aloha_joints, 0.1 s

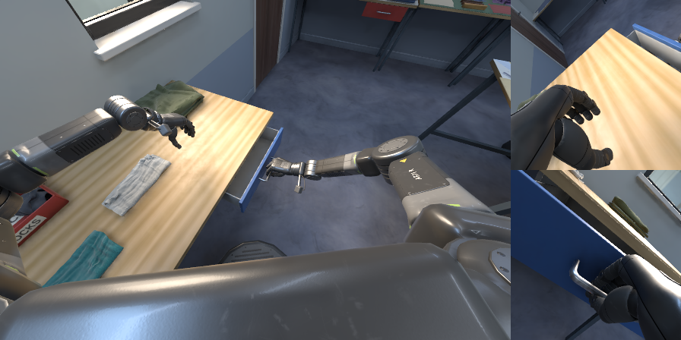R joints 63 32 -127 64 55 28 20, 480 -126 696, 20 33 -92, 48 79 39, 0, tips 15 50 121, 23 56 126, 4 50 123, -13 52 122, -27 65 109. L joints 68 53 -77 95 71 -49 8, 533 214 931, 0 0 -100, -81 58 0, 52, tips 15 -13 124, 21 -80 125, 4 -80 126, -13 -81 121, -28 -82 110. Torso joints 348. Base. Head -6 58. Camera 69 -5 1425, 52 -6 -85, -10 -99 0
[1.194, 0.918, -1.346, 1.662, 1.247, -0.858, 0.139, 0.54, 0.015, -0.013, 0.124, 0.021, -0.080, 0.125, 0.004, -0.080, 0.126, -0.013, -0.081, 0.121, -0.028, -0.082, 0.110, 1.101, 0.557, -2.211, 1.123, 0.967, 0.486, 0.344, 0.00, 0.015, 0.050, 0.121, 0.023, 0.056, 0.126, 0.004, 0.050, 0.123, -0.013, 0.052, 0.122, -0.027, 0.065, 0.109, 0.348, 0.000, 0.000, 0.000, -0.105, 1.007]

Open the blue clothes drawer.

[1.194, 0.919, -1.346, 1.666, 1.244, -0.859, 0.142, 0.54, 0.015, -0.013, 0.124, 0.021, -0.080, 0.125, 0.004, -0.080, 0.126, -0.013, -0.080, 0.121, -0.028, -0.082, 0.110, 1.098, 0.636, -2.206, 1.186, 0.957, 0.492, 0.309, 0.00, 0.019, 0.072, 0.108, 0.019, 0.035, 0.117, 0.004, 0.046, 0.121, -0.012, 0.047, 0.120, -0.028, 0.062, 0.109, 0.348, 0.000, 0.000, 0.000, -0.103, 1.005]
